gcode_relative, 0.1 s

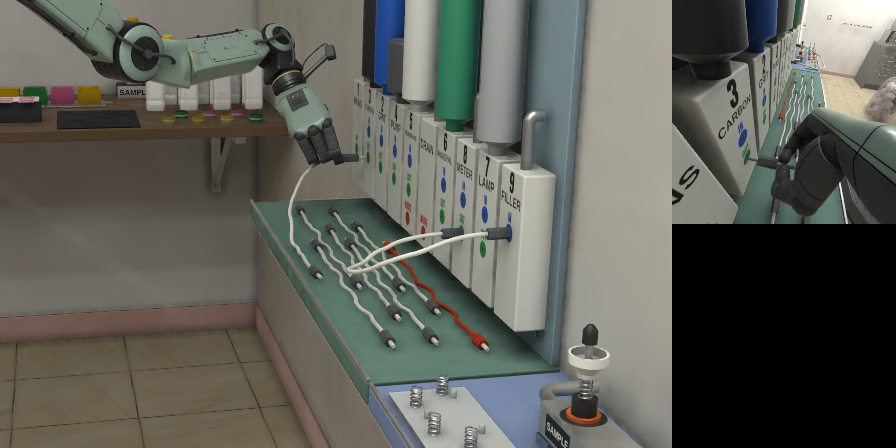R 743 223 107, 46 0 -89, -17 -98 -8, 0, tips 22 39 128, 26 58 130, 8 54 76, -13 52 68. Camera 163 -1747 552, 27 93 -26, 96 -28 2

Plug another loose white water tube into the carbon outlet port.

G91 G1 X4.6 Y-0.1 Z-0.2
